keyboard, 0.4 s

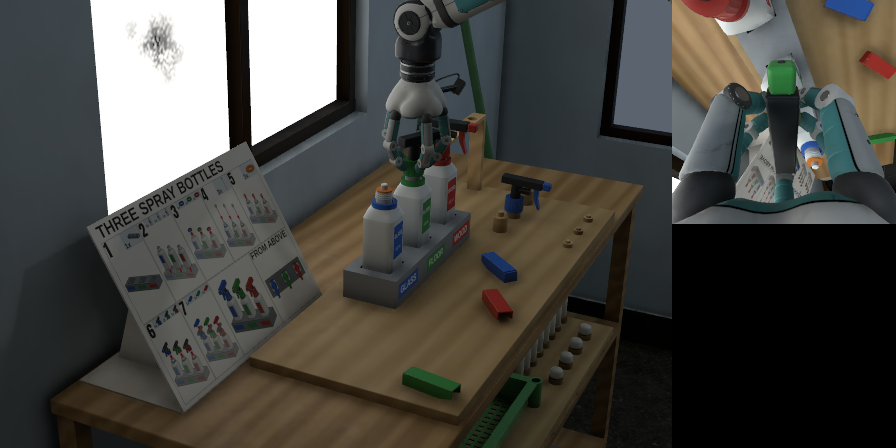R 141 660 1811, 0 100 0, -30 0 -95, 32, tips 0 -22 146, 21 -7 146, 14 19 146, -15 21 146, -22 -7 146. Base. Camera 882, 0 40 92, 100 -1 0

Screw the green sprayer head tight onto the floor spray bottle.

> e46 x15 thumb 0 2 -1 index -4 1 -2 middle -3 -3 -2 ring 2 -4 -3 little 4 0 -2
